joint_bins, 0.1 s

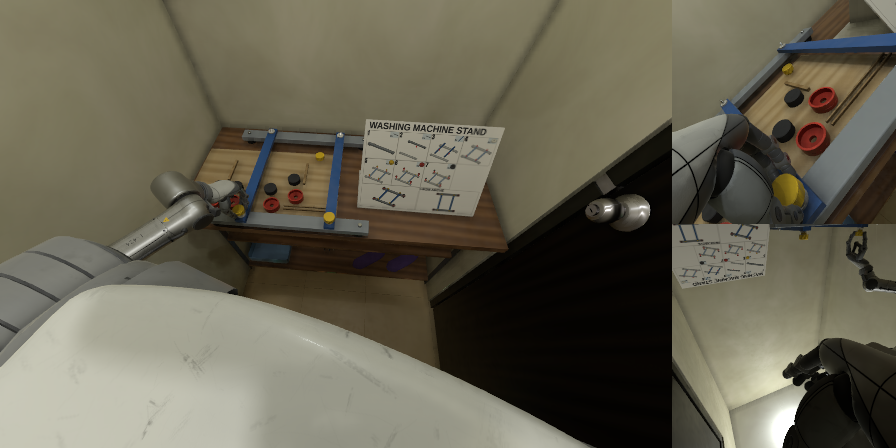R joints -59 13 -19 94 -10 101 -120, 79 -290 192, 44 -35 82, 51 85 9, 104, tips 9 -10 133, 25 112 135, 7 113 135, -11 113 131. L joints -24 53 -1 124 33 -54 25, 408 491 84, 0 1 -100, -100 1 0, 28, tips 15 -29 134, 26 -72 135, 7 -74 135, -11 -45 62. Torso joints 854. Base. Camera 113 27 718, 49 20 -85, 38 -93 0

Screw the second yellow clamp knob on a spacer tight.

128 128 128 128 128 128 128 255 128 128 128 128 128 128 128 128 128 128 128 128 128 127 128 128 127 127 129 35 128 136 130 129 125 129 128 124 129 128 128 129 128 128 128 128
